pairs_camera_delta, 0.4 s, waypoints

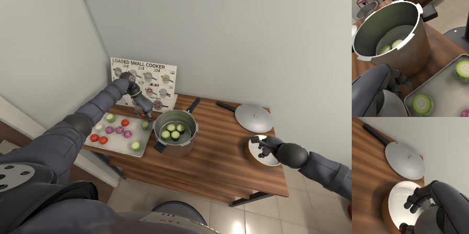R 386 156 630, 0 61 79, 51 -68 52, 26, tips 15 27 125, 24 68 125, 7 67 126, -10 40 66, -21 39 59. L -182 5 781, -22 67 71, -91 -40 9, 38, tips 15 -11 124, 15 -83 125, 6 -44 74, -10 -40 66, -21 -39 59. Base. Camera 727, 0 -61 -80

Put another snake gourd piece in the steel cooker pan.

R: position x=+0 y=+0 z=+0 grip=+1 thumb thumb_x=+0 thumb_y=+0 thumb_z=+0 index index_x=+0 index_y=+0 index_z=+0 middle middle_x=+0 middle_y=+0 middle_z=+0 ring ring_x=+0 ring_y=+0 ring_z=-1 little little_x=+0 little_y=+0 little_z=+0 | L: position x=-2 y=+39 z=+50 rotation rx=+0.2 ry=+0.0 rz=+0.1 grip=-1 thumb thumb_x=+0 thumb_y=+0 thumb_z=+0 index index_x=+0 index_y=+0 index_z=+0 middle middle_x=+0 middle_y=+0 middle_z=+0 ring ring_x=+0 ring_y=+0 ring_z=+0 little little_x=+0 little_y=+0 little_z=+0 | base forward=+0 left=+0 turn_left=+0.0
